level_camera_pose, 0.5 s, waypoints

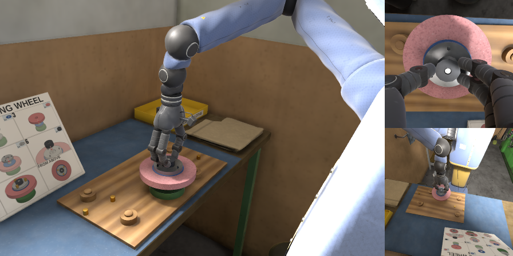R -39 498 854, 0 100 -2, -57 -2 -82, 36, tips 0 -34 176, 15 24 178, -15 25 178. Base. Camera 632, 3 42 91, 100 -7 0
R490624464500600498443498418036t500500500i500500500m500500500 B500500500

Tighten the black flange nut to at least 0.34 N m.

R490624464500600498442498419056t500493500i500514499m500511500
